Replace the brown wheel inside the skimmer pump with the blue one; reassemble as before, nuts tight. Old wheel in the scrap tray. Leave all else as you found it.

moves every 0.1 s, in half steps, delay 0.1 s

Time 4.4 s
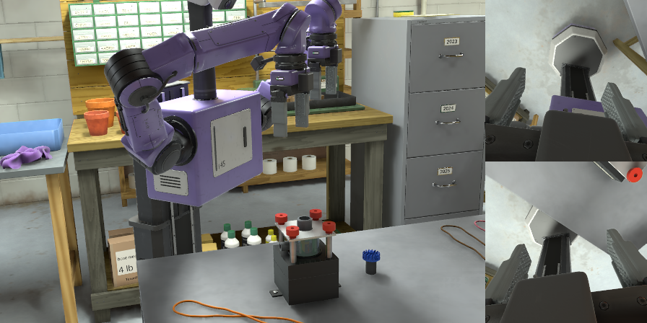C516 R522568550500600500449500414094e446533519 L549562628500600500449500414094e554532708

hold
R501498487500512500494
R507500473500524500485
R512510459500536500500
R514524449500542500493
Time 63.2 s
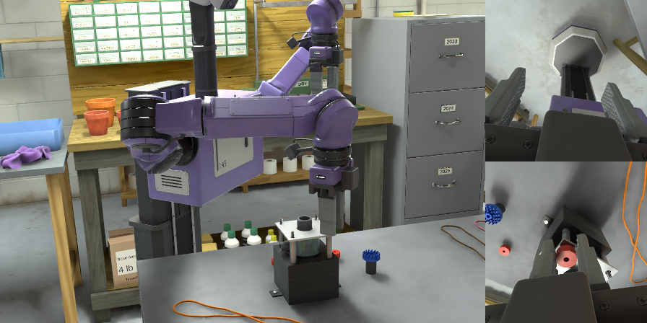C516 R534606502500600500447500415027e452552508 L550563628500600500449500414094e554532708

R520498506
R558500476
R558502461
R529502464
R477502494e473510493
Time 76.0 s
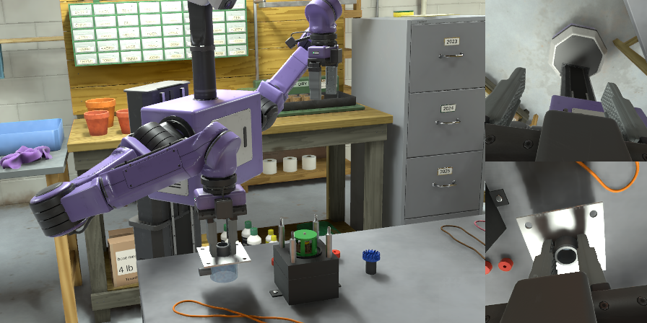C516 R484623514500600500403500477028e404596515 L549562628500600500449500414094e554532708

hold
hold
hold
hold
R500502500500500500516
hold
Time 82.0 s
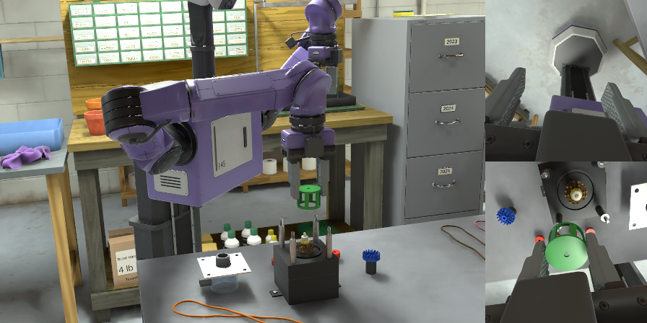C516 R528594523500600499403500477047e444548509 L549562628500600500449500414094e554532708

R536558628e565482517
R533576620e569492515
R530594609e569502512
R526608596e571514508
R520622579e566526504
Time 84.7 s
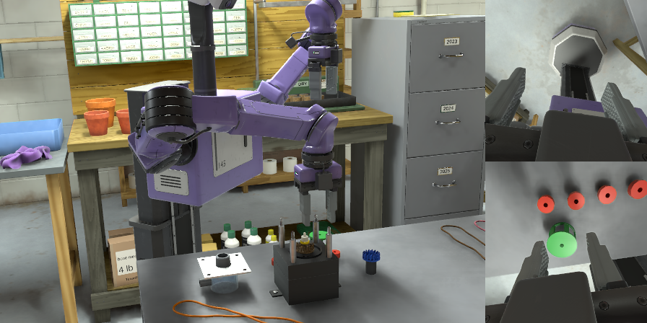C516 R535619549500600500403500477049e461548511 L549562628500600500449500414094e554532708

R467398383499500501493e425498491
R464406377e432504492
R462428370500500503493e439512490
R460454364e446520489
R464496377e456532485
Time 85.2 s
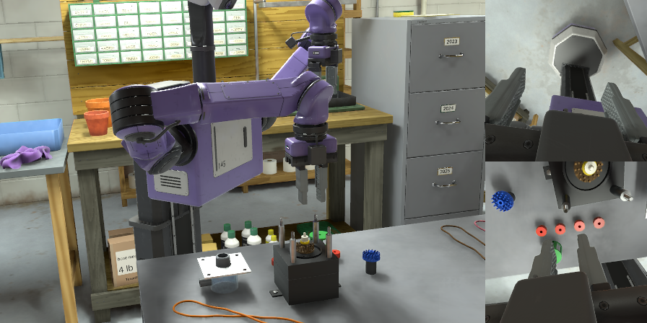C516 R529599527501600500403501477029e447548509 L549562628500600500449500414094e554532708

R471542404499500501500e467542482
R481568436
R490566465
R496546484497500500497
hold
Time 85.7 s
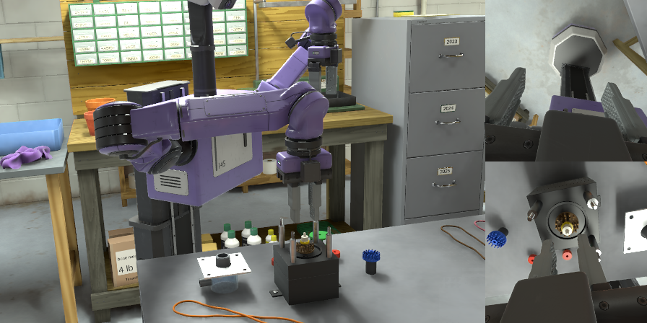C516 R524604509500600500403500476029e440555506 L549562628500600500449500414094e554532708

R499510499500500500500
hold
hold
hold
hold
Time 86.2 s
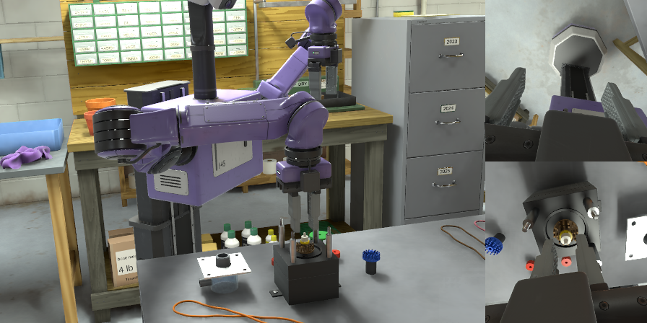C516 R524607508500600500403500477026e440556506 L549562628500600500449500414094e554532708

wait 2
R500512500
R501524501
R501532501
R500532500
hold
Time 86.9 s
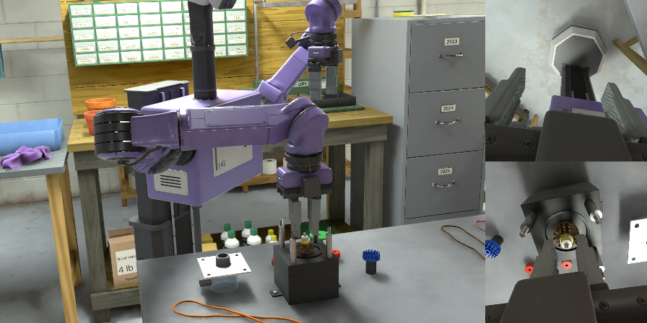C516 R524611509500600500403500477026e440557506 L549562628500600500449500414094e554532708

hold
R499504501
R499502501500500500484
hold
R500500500500500500495
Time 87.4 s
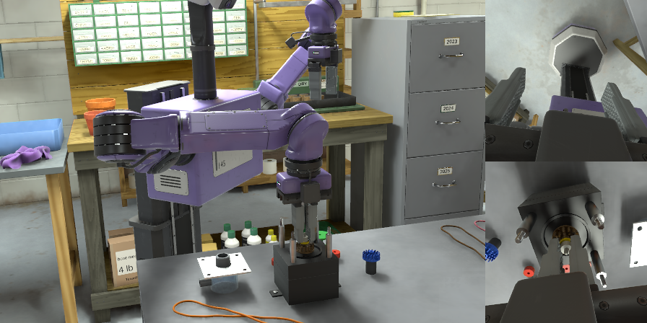C516 R524613508500600500403500477013e440557505 L549562628500600500449500414094e554532708

hold
R500498500500500500495
R500488500
R500478500
R500466500
R500464500
R500470500
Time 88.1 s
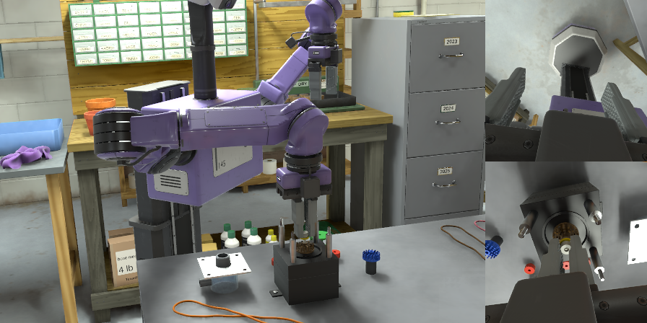C516 R524610508500600500403500477013e440556506 L549562628500600500449500414094e554532708

hold
hold
hold
hold
R499486504e500502500
R497472511
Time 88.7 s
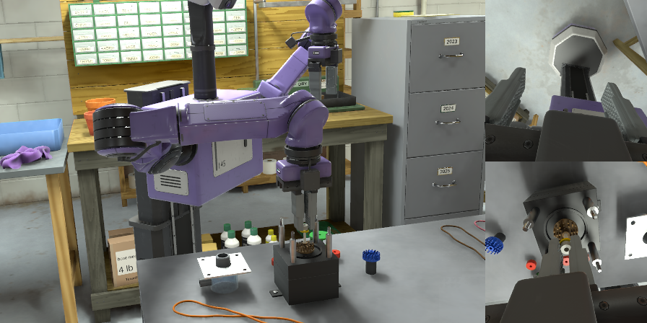C516 R524607508500600500403500477013e440555506 L549562628500600500449500414094e554532708

R493462533
R488464555
R483480576
R479500586
R479522589
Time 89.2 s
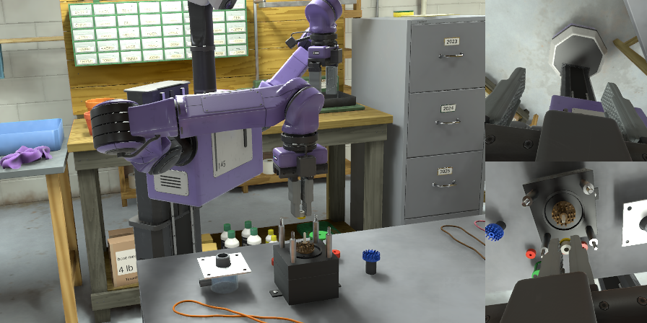C516 R522601515500600500403500477013e439553507 L549562628500600500449500414094e554532708

R478538588e496506499
R481548585
R481556582
R481562576
R482568572
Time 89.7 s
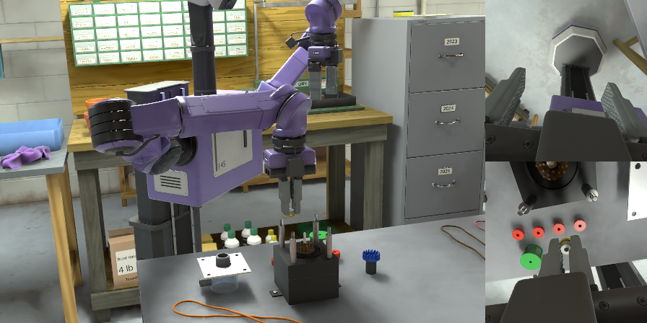C516 R519607530500600500403500477013e438553507 L549562628500600500449500414094e554532708

R483574565
R486580559e524516493
R488586550e524522490
R490588541e525526489
R493588527
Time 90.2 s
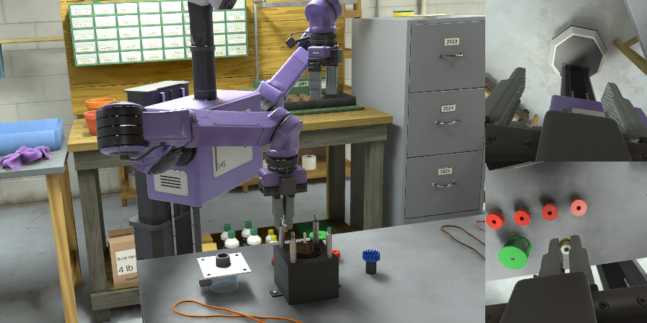C516 R516622544499600500403499477013e442555506 L549562628500600500449500414094e554532708

R496582518
R497566509
R499548504
R499528501
R500514500
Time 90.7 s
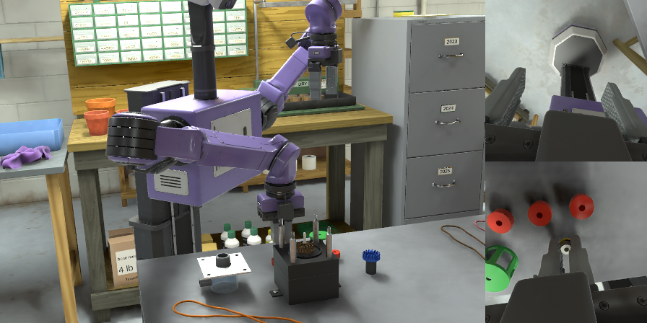C516 R515637547499600500403499477013e446559505 L549562628500600500449500414094e554532708

hold
hold
hold
R500502500500500500517
hold
hold
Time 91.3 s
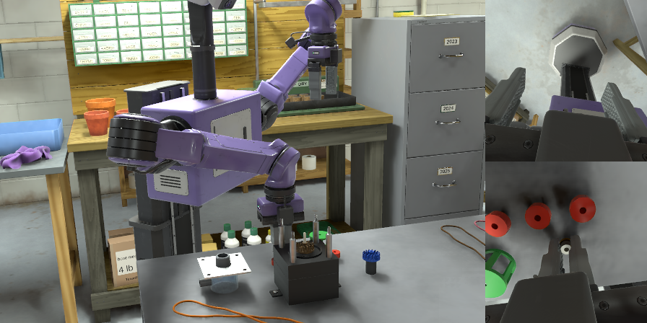C516 R515638548500600500403500477015e447559505 L549562628500600500449500414094e554532708

hold
R500496500
R500476497
R503448491
R507414476500500500503e467482504
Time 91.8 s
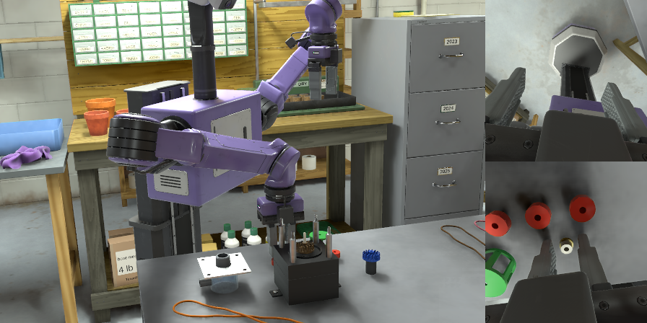C516 R515637547500600500403500477030e447559505 L549562628500600500449500414094e554532708

R510390459500500500505e462480507
R514378441e460480509
R515374428500500500503e468478510
R519376418e476476510
R521382408499500501504e485476510
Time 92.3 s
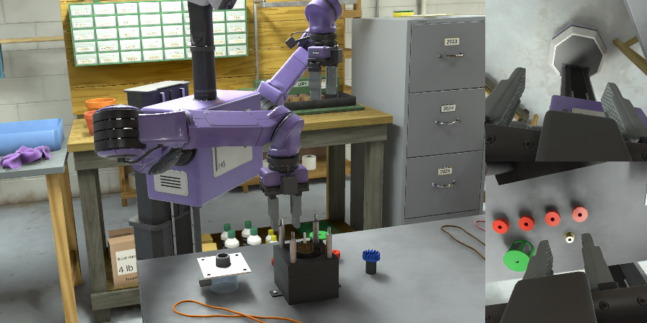C516 R517616538500600500403500477038e440556506 L549562628500600500449500414094e554532708

R523390399
R525404392499500501504
R526434388
R525470390
R521520411
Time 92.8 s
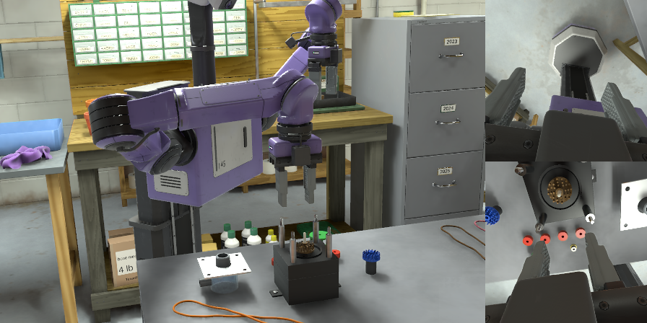C516 R522598519500600500403500477046e439551508 L549562628500600500449500414094e554532708

R514558435e508532486
R507568465
R503556483
R500532494
hold
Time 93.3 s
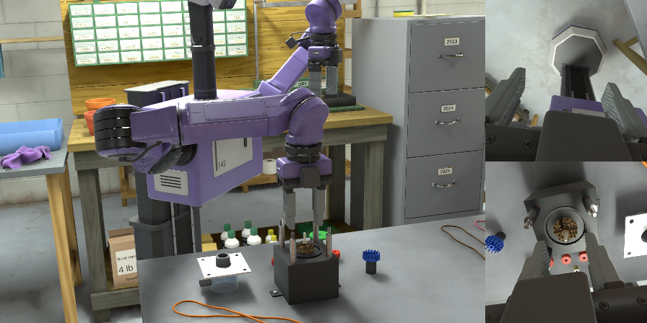C516 R524606508499600500403499477046e440555506 L549562628500600500449500414094e554532708

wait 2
R500502500
hold
R500502500
R501512501
R501526501
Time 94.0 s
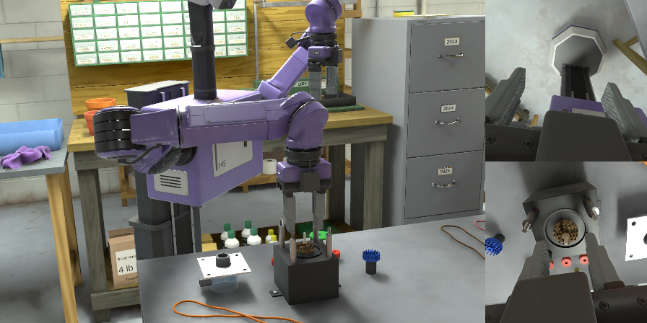C516 R524607508500600500403500477046e440556506 L549562628500600500449500414094e554532708

R500540500
R500548500501500499500
R500546500
R500538500
R500524500
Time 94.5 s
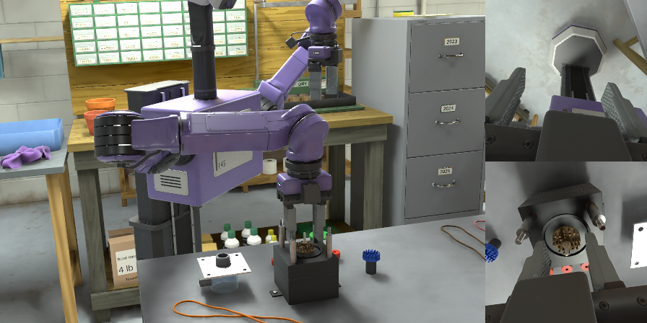C516 R524614508500600500403500477046e440558505 L549562628500600500449500414094e554532708

hold
hold
R500502500500500500479
hold
hold
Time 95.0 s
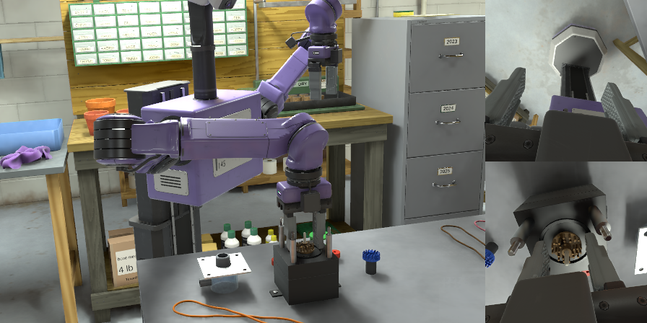C516 R524617508500600500403500477040e440559505 L549562628500600500449500414094e554532708

hold
R500498500
R500488500
R500476500
R500458500
R500446500e500484506
R499432501e500482506
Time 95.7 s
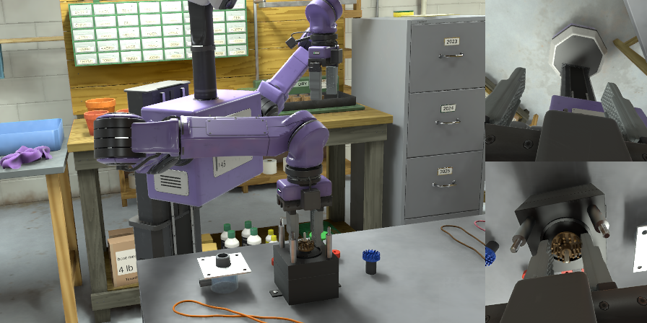C516 R524615508500600501403500477036e440558505 L550562628500600500449500414094e554532708

R500424500e501480507
R500418500
R500424500
R499444501
hold
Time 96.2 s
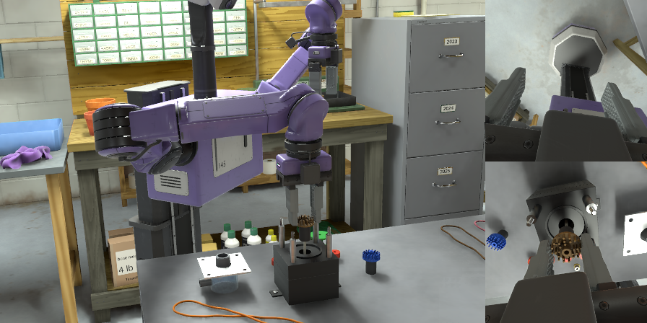C516 R524604508500600501403500477036e440554506 L549562628500600500449500414094e554532708

hold
hold
R500504500
hold
hold
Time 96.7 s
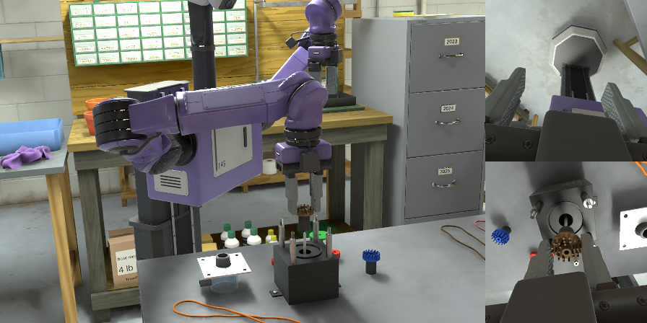C516 R524598508500600500403500477036e440553507 L549562628500600500449500414094e554532708

R499486496
R496470487
R484456459
R468450427
R456464394e473516496
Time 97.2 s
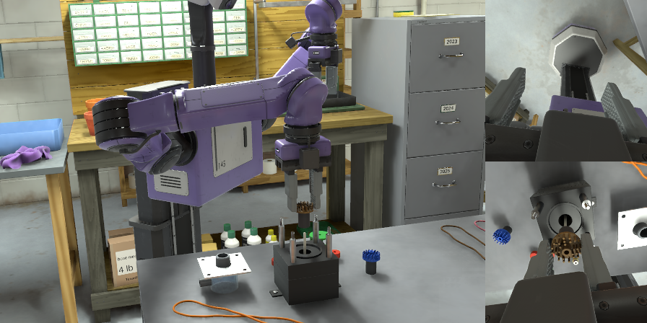C516 R523595507500600500403500477036e440552508 L549562628500600500449500414094e554532708

R444484372e472528492
R443508362499500501500e474538489
R440526359
R441538360
R441548363
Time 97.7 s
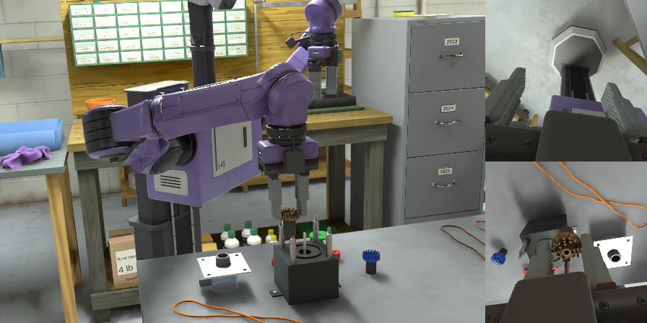C516 R514592484500600501403501476036e435556506 L549562628500600500449500414094e554532708

R441558366
R444568369
R447582374
R451592384
R460604404e517538489
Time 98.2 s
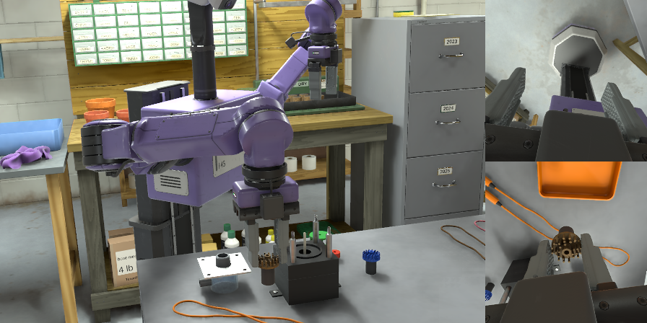C516 R504603459500600501403500477036e435562505 L549562628500600500449500414094e554532708

R467610425e513540490
R480608452
R489600475
R497578492
R500556500
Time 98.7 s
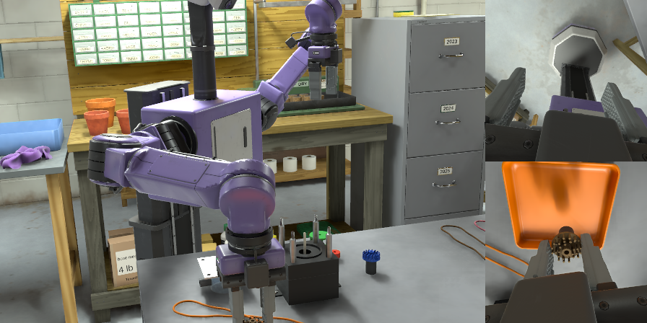C516 R498623445500600501403500477036e437568503 L549562628500600500449500414094e554532708

R501530501
hold
hold
hold
hold
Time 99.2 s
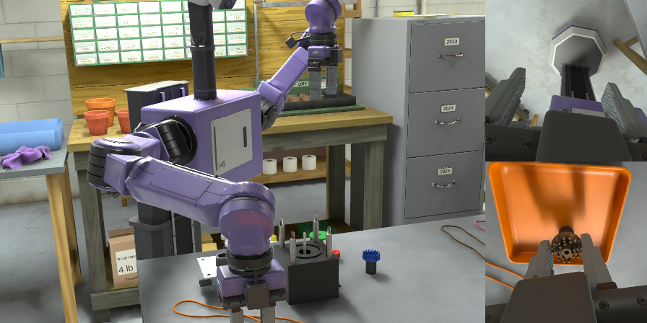C516 R498630445500600500403500477036e437570503 L549562628500600500449500414094e554532708

R500506500500500500510
hold
hold
hold
R500488503
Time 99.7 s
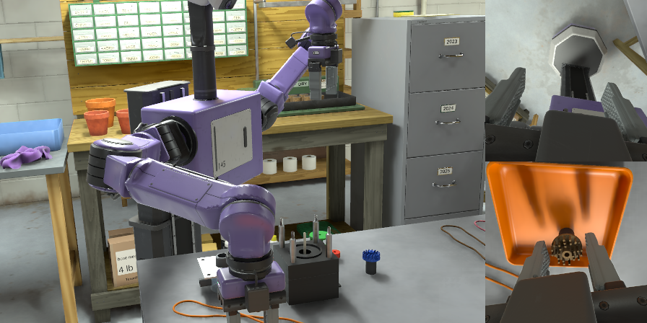C516 R498630445500600500403500476046e437570503 L549562628500600500449500414094e554532708

R503468503
R513448515
R530432538
R550426566
R567424586e507474504
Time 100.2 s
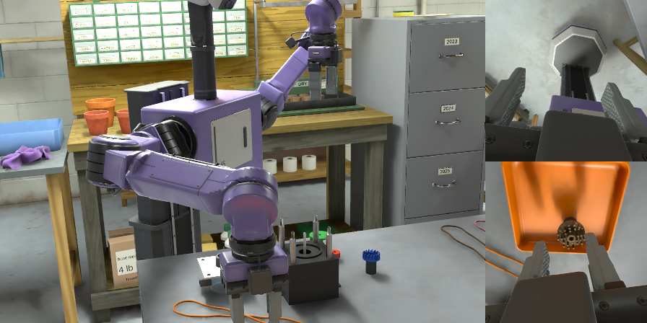C516 R499625446501600500403500477046e437568503 L549562628500600500449500414094e554532708

R577428599501500501503e516472504
R581434606e524470504
R584440608e530466507
R586446613e537462508
R587450614e544460510
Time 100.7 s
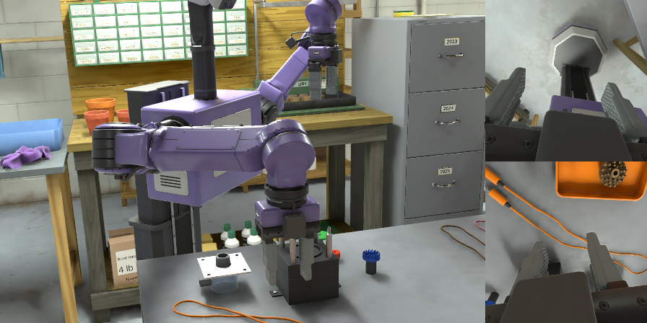C516 R515610466500600500403500477049e439563504 L549562628500600500449500414094e554532708

R588454615e550458512
R588460615e555458515
R590466617e561460518
R590472617e567462521
R591480618e571464525
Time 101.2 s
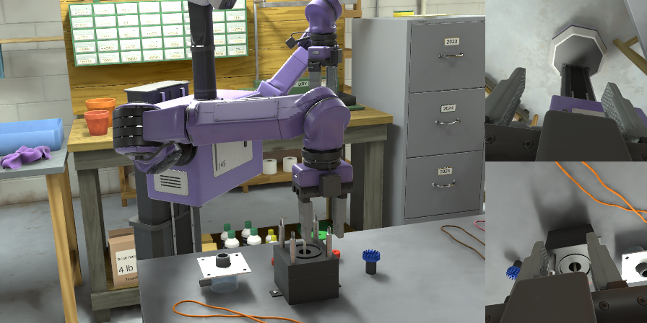C516 R531602488500600500403500477049e449555506 L549562628500600500449500414094e554532708

R591490618501500499503e577468528
R593504620e579474531
R590522617e582484531
R586542613e581496529
R576566600e577510525
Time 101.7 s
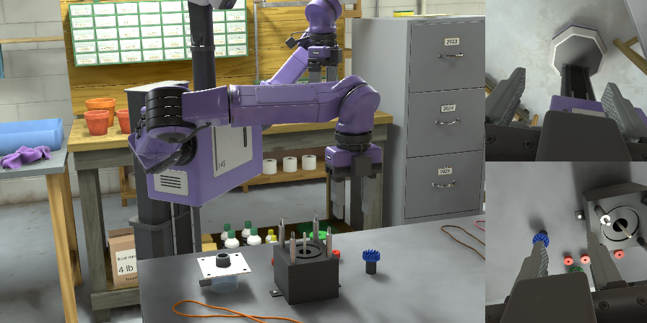C516 R549601511500600500403500477049e463549512 L549562628500600500449500414094e554532708

R564592583e569524518
R547602561e552532510
R530594538e535534501
R514576520
R506554508
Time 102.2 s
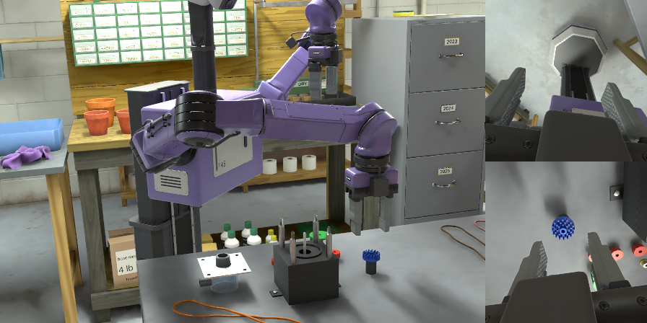C516 R559618524499600500403499477052e476552515 L550562628500600500449500414094e554532708

R501536501
R500520500
hold
hold
hold
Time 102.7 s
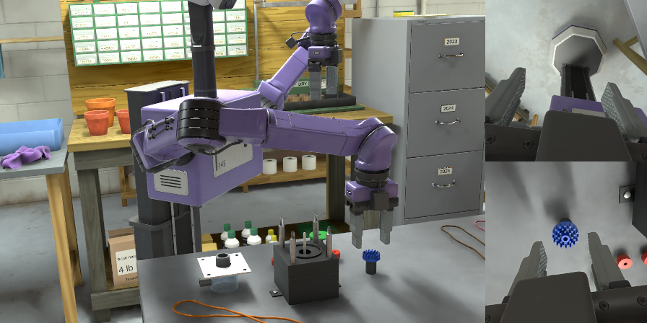C516 R560624525500600500403500477052e477555515 L549562628500600500449500414094e554532708

hold
R501514499
R503528497
R503540497
R500540497
R500530500
hold
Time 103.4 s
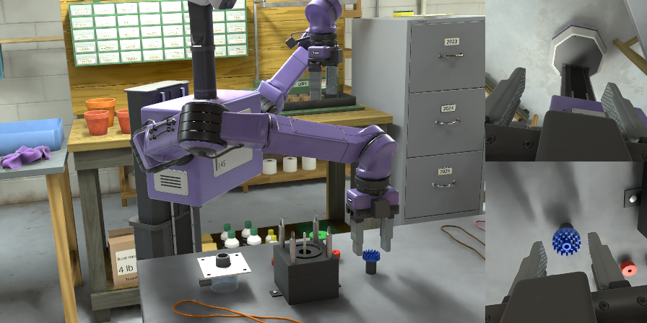C516 R560628525500600500403500477052e478557515 L549562628500600500449500414094e554532708

hold
R500500500499500499473
R500500500
hold
hold
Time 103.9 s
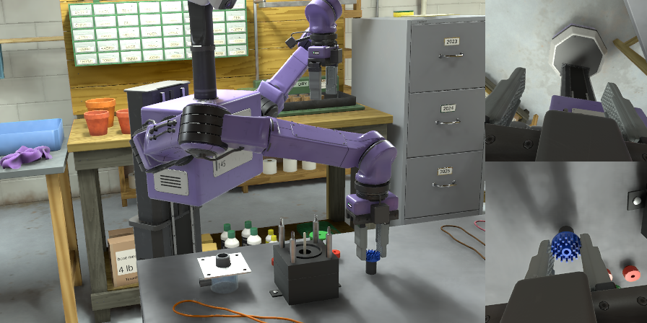C516 R560631525500600500403500477034e478557514 L549562628500600500449500414094e554532708

R500496500
R499474499e496496499
R497446497e490484501
R490408496e480468503
R480382492e472452506
R466366486e458448503
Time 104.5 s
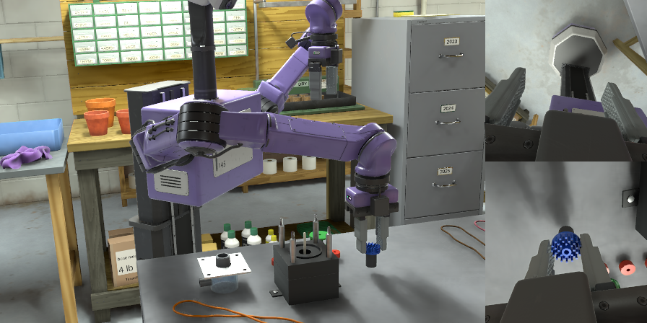C516 R560625524501600500403501477034e477556514 L550562628500600500449500414094e554532708

R449362481e445448499
R429372469e426456492
R411384462e414464488
R392408453e398478481
R378432447e388494477
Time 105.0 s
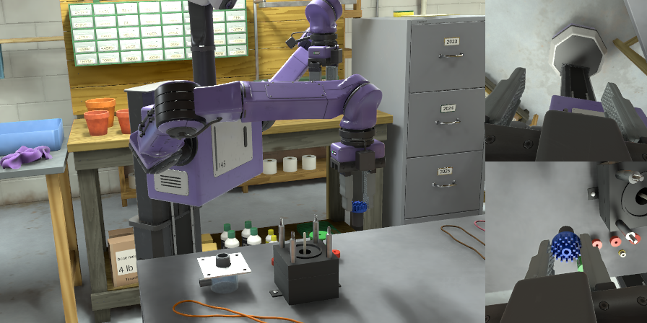C516 R550600520501600500403501477034e466546514 L550562628500600500449500414094e554532708

R372470444e381516472
R377504446500500503500e387536472
R405532460
R439544474
R470538487
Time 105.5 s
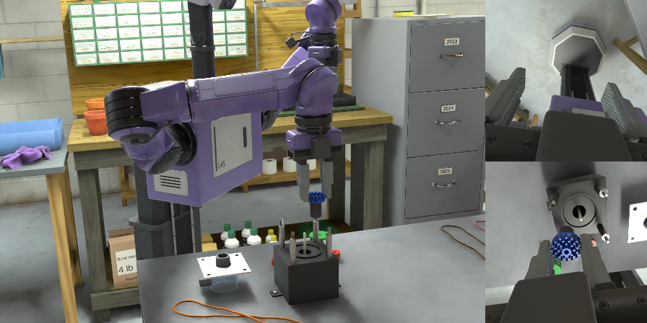C516 R530593511501600500403501477034e444549509 L549562628500600500449500414094e554532708

hold
hold
hold
hold
hold
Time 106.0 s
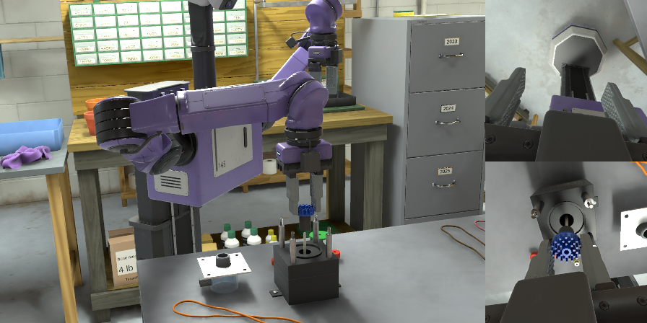C516 R524598509500600500403500477034e440552507 L549562628500600500449500414094e554532708

hold
R500508500
R500518500
R497530500
R499540499
R500550500
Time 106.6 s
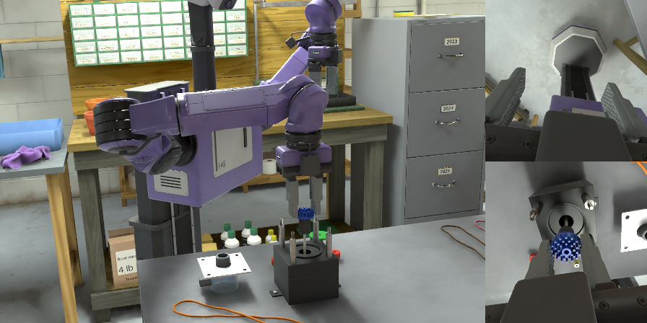C516 R524600508500600500403500477034e440553507 L549562628500600500449500414094e554532708

R500560500
R500566500
R499564499e499528490
R499558499
R499550499
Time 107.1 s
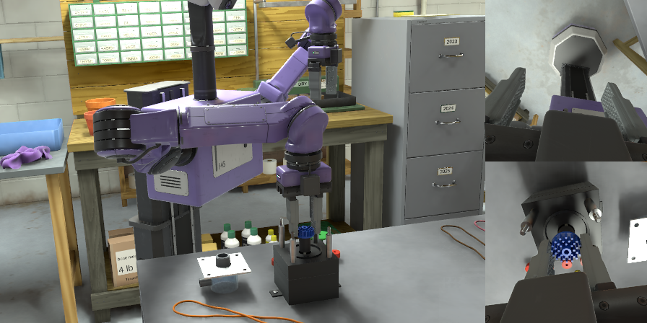C516 R524609509500600500403500477034e440556506 L549562628500600500449500414094e554532708

R500542500
R500538500
R500526500
hold
R499518499
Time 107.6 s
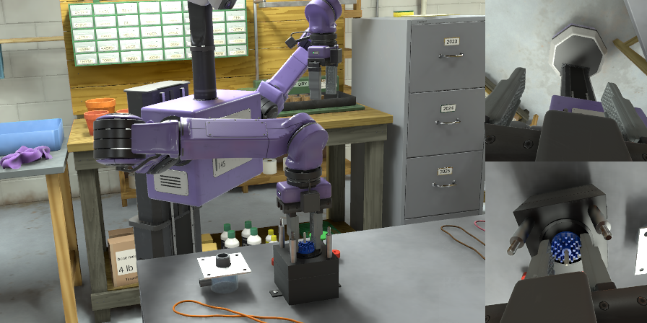C516 R524617509500600499403500477034e440559505 L549562628500600500449500414094e554532708

hold
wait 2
R499510499
R499504499501500501512
R499502499
hold
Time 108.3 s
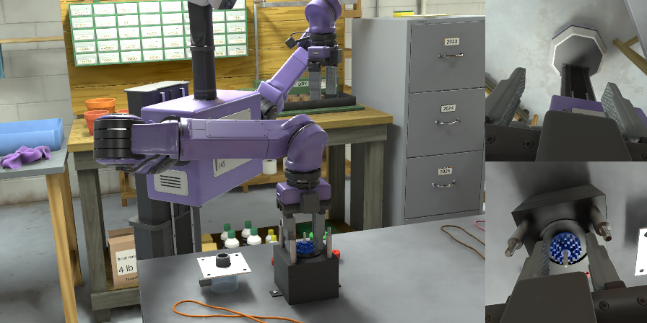C516 R524618509500600500403500477046e440559505 L549562628500600500449500414094e554532708

hold
R501492501
R501474501
R500450500
R500418503e500474508
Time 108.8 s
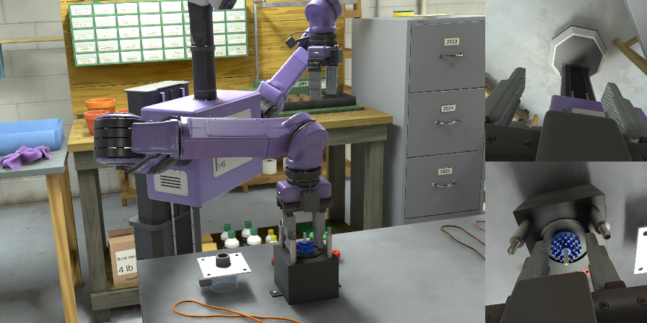C516 R524616508500600500403500477046e440559505 L549562628500600500449500414094e554532708

R497396511500500500497e500466511
R493396533
R486414557500500500496
R479464584
R475514605501500501496
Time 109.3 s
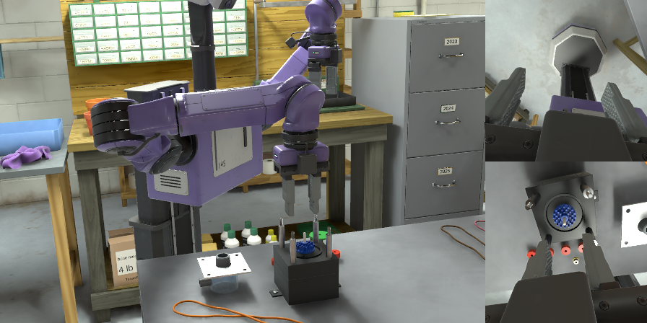C516 R523599513500600500403500477039e439553507 L549562628500600500449500414094e554532708

R474558612
R472586610501500501497e499518493
R475602605e507524490
R477610598e514526489
R478614591e524524490
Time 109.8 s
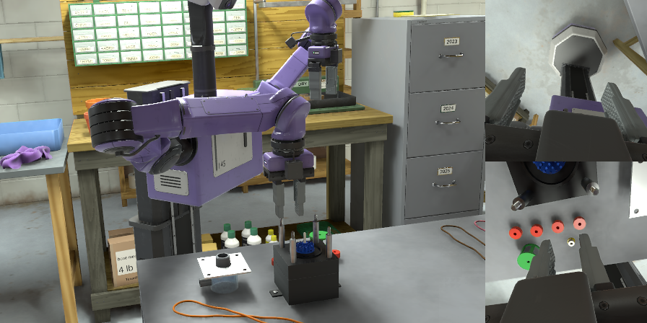C516 R518611534500600499403499477032e438553507 L549562628500600500449500414094e554532708

R479614581501500499497
R485602564
R490582544
R494554525
hold
